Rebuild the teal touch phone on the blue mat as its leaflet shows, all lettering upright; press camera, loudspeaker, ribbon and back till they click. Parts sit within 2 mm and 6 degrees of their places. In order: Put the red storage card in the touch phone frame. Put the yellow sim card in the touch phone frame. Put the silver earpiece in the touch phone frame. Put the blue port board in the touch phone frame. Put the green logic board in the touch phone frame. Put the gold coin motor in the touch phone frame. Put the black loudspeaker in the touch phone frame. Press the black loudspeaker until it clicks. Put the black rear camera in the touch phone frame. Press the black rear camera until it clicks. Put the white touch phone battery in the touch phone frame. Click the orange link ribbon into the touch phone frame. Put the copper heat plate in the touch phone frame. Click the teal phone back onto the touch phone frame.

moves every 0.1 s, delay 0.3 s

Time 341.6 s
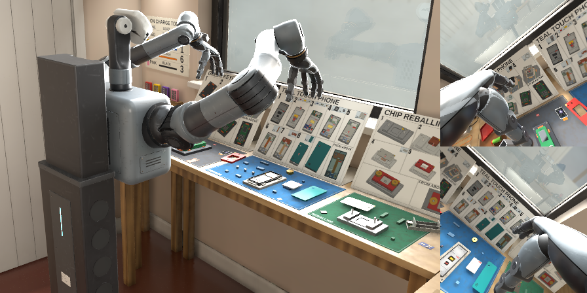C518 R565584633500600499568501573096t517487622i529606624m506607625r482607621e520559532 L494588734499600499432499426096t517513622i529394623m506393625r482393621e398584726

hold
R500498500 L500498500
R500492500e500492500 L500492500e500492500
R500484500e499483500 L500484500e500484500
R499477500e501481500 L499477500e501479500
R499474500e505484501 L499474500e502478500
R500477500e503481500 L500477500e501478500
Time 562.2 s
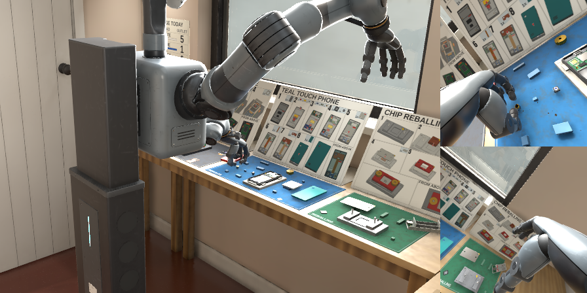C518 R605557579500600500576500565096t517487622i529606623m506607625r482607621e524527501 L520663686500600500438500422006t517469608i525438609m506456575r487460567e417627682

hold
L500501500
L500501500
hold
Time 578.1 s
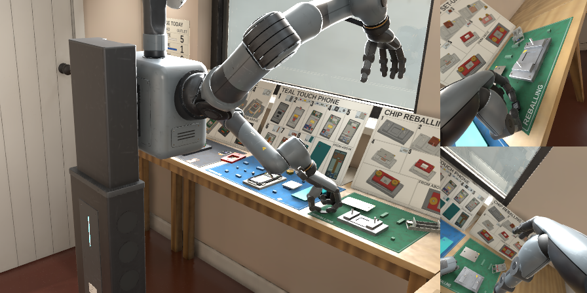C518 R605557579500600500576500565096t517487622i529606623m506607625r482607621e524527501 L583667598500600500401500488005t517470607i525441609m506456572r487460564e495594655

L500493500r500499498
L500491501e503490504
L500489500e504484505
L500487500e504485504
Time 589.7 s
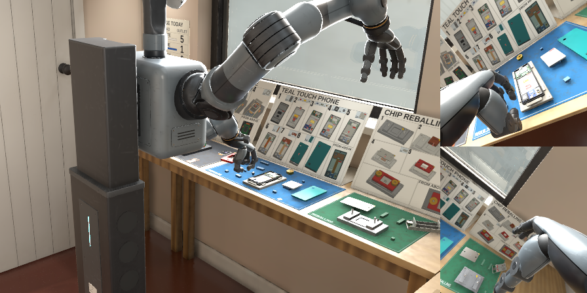C518 R605557579500600500576500565096t517487622i529606623m506607625r482607621e524527501 L525654649499600499439498421007t517470608i525437609m506456574r487460566e460586703

L512502542t501496499i500504499m500500499r500500499
L508501527t500500501i500497501m500500501r500500501
L503501512
L501500504i500497501
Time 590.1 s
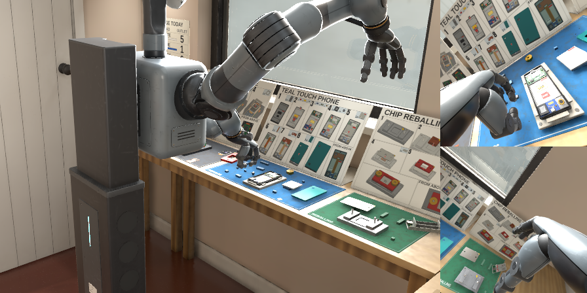C518 R605557579500600500576500565096t517487622i529606623m506607625r482607621e524527501 L529656665499600500438499422003t517468607i525441608m506456574r487460566e453581707

hold
L500500500
hold
L502503498500501500500
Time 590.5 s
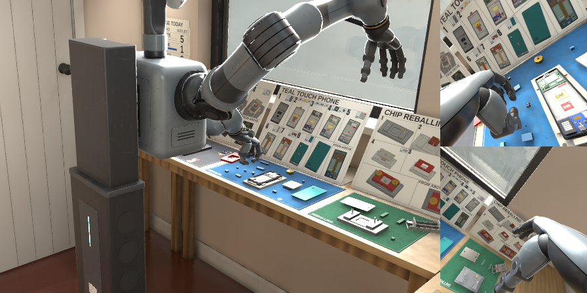C518 R605557579500600500576500565096t517487622i529606623m506607625r482607621e524527501 L531656672499600500438499422004t518468608i525439609m506456575r487460567e449579708

L505507497
L507511496
L507513496
L505511497
L502507499
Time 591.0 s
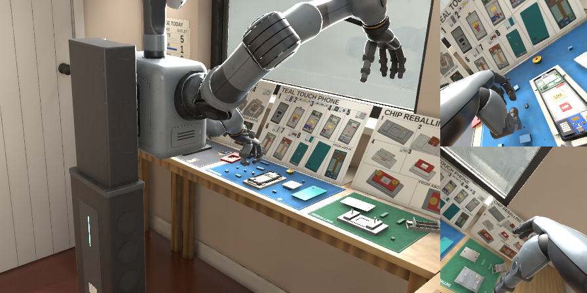C518 R605557579500600500576500565096t517487622i529606623m506607625r482607621e524527501 L532658671499600500437500422004t518468608i525439609m506456575r487460567e451580708

L500503500
L500501500
hold
L500500500
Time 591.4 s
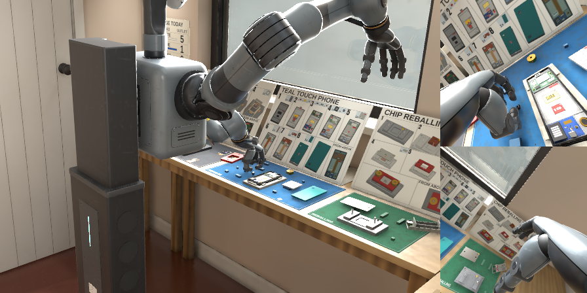C518 R606557579500600500576500565096t517487622i529606623m506607625r482607621e524527501 L534662670499600500437499422004t518468608i525439609m506456575r487460567e453584706

hold
L500502501
L500504501
L500505501
L500504501
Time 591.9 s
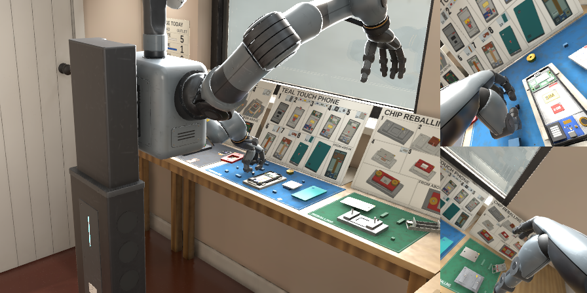C518 R605557579500600500576500565096t517487622i529606623m506607625r482607621e524527501 L534663670499600500437500422004t518468608i525439609m506456575r487460567e453584706

L500504501
L499504501e501498500
L499503501
L500502501
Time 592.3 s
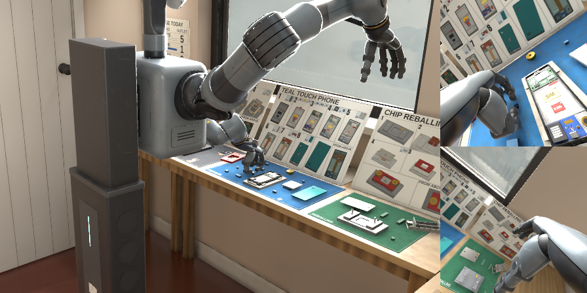C518 R605557579500600500576500565096t517487622i529606623m506607625r482607621e524527501 L534665671499600500437500422004t518468608i525439609m506456575r487460567e453585706

L500502501
L500502501
L500502500
hold
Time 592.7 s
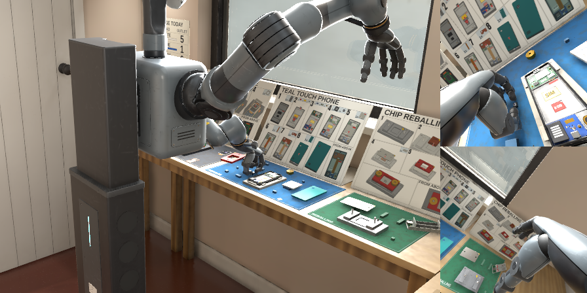C518 R605557579500600500576500565096t517487622i529606623m506607625r482607621e524527501 L534666671499600500437500422004t518468608i525439609m506456575r487460567e453584706

L500501500
L500502500
hold
L500500500
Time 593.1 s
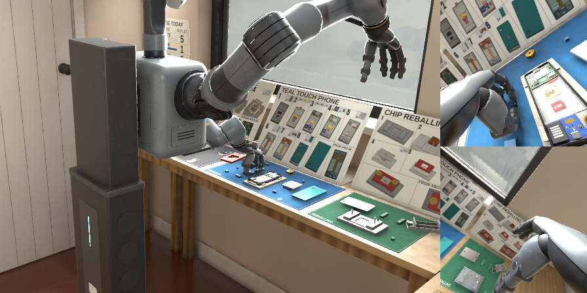C518 R605557579500600500576500565096t517487622i529606623m506607625r482607621e524527501 L534667671499600500437500422004t518468608i525439609m506456575r487460567e453585706

hold
hold
hold
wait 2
L499499499
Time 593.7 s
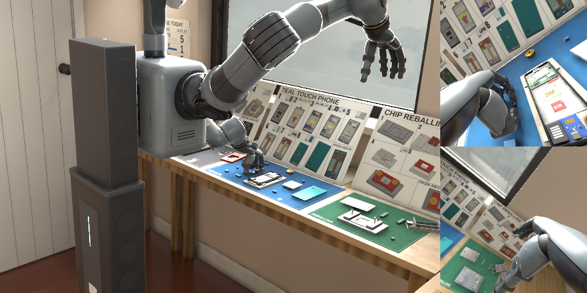C518 R605557579500600500576500565096t517487622i529606623m506607625r482607621e524527501 L534667671499600500437500422004t517468607i525439609m506456575r487460567e453585706

hold
L500498499500502500500
L500497498500504499500
L500496498500504499500
L501496499500504500500
L501496499
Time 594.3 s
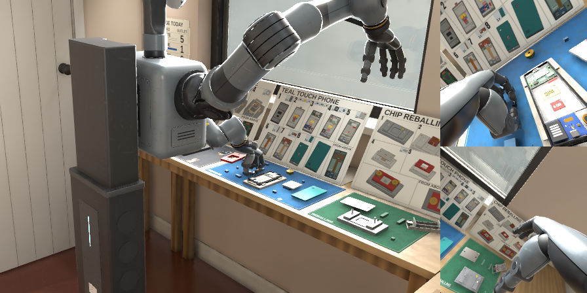C518 R605557579500600500576500565096t517487622i529606623m506607625r482607621e524527501 L534666671499600500436500423004t517468608i525439609m506456575r487460567e453585706

L500497499
L500498500
hold
hold
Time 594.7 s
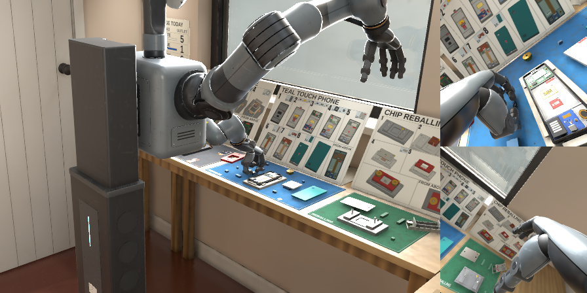C518 R605557579500600500576500565096t517487622i529606623m506607625r482607621e524527501 L534665670500600500432500426004t517468608i525439609m506456575r487460567e452584706

hold
Lt500494500i500505500
hold
Li500505500
Lt500497500i500505500
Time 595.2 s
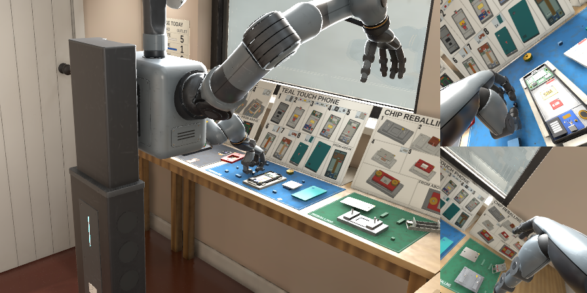C518 R605557579500600500576500565096t517487622i529606623m506607625r482607621e524527501 L534664670500600500432500426004t517468608i525439609m506456575r487460567e452583707

Lt500498500i500505500
Lt500500499i500502499m500500499r500500499
Lt501499498i500502498m500500497r500500497
hold
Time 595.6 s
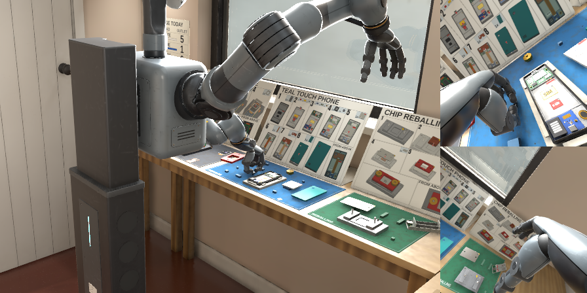C518 R605557579500600500576500565096t517487622i529606623m506607625r482607621e524527501 L534664670500600500432500426000t517463608i525444610m506456575r487460567e452583707

Lt501495498i500504498m500500497r500500497
Lm500500497r500500497
Lm500500497r500500497
Lt501496499m500500497r500500497
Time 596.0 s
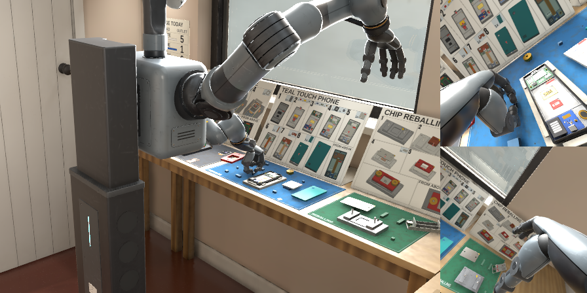C518 R605557579500600500576500565096t517487622i529606623m506607625r482607621e524527501 L534664670500600500432500426000t517464607i525445609m506456572r487460564e452583707

hold
hold
L500499500t501496498m500500499r500499499
L499497500
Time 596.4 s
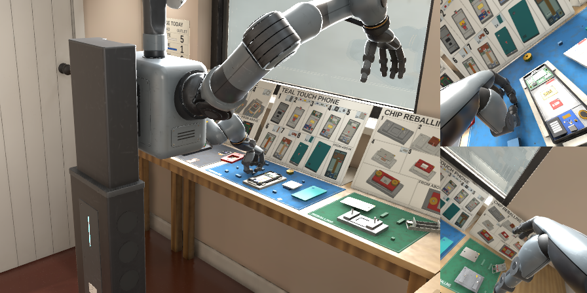C518 R605557579500600500576500565096t517487622i529606623m506607625r482607621e524527501 L534664670500600500432500426000t517464608i525445609m506456569r487460561e452583707

L499494500
L500491500
L500489500
L500487500
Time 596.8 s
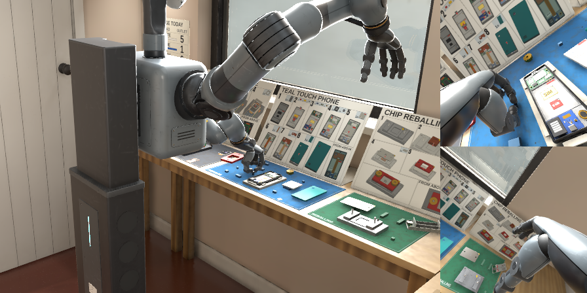C518 R605557579500600500576500565096t517487622i529606623m506607625r482607621e524527501 L534663670500600500432500426000t517464608i525445609m506456567r487459559e452583707

L500487500
L500489500
L499493499
L500497500
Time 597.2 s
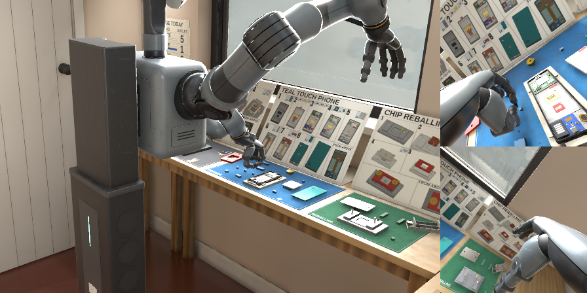C518 R605557579500600500576500565096t517487622i529606623m506607625r482607621e524527501 L534658670500600500432500426000t517464608i525445609m506456567r487459559e451581707

hold
hold
L507500497e509498497
L516501494500498500500
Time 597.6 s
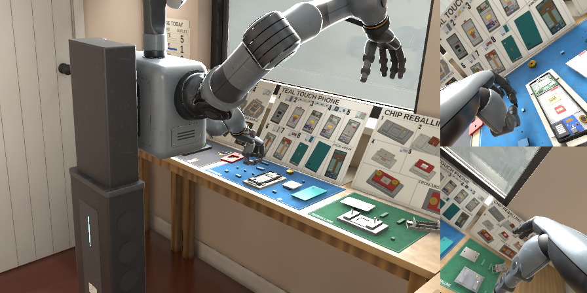C518 R605557579500600500576500565096t517487622i529606623m506607625r482607621e524527501 L534656670500600500432500426000t517464608i525445609m506456567r487459559e451580708

L525502491500497500500
L530503489500496500500
L524505491
L515506494500498499500
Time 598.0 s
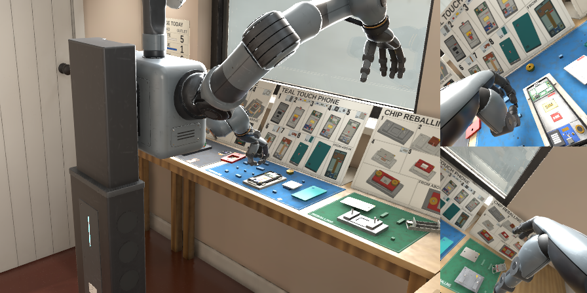C518 R605557579500600500576500565096t517487622i529606623m506607625r482607621e524527501 L538656669500600500434500425000t517464608i525445609m506456567r487459559e455580706

hold
L501501500
hold
L500500500
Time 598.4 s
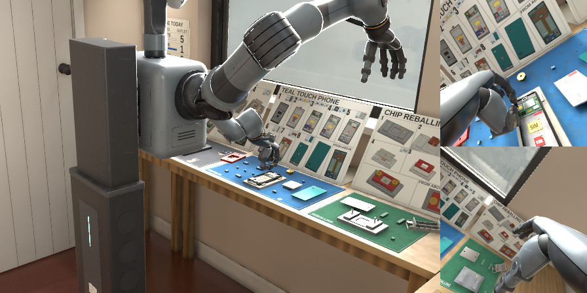C518 R606558579500600500576500565096t517487622i529606623m506607625r482607621e524527501 L548659665500600500437500423000t517464608i525445609m506456567r487459559e464583701

hold
L500502500t501497498i500503498r500500501
L500504501500500501500m500500501
L500505501t501497499i500503499r500500502
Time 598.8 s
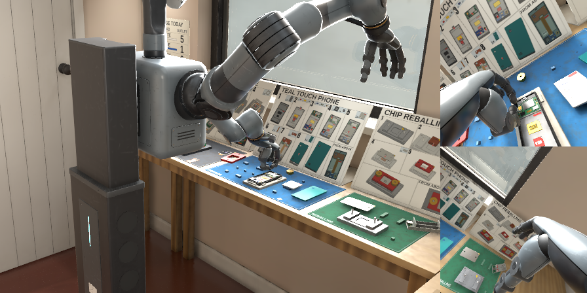C518 R605557579500600500576500565096t517487622i529606623m506607625r482607621e524527501 L548659666500600500437500423000t517464608i525445609m506456567r487459559e464584701

L500504501499500501500m500500502
L500503500m500500502r500500502e501498500
L500503500t501498499m500500502
Lr500501501
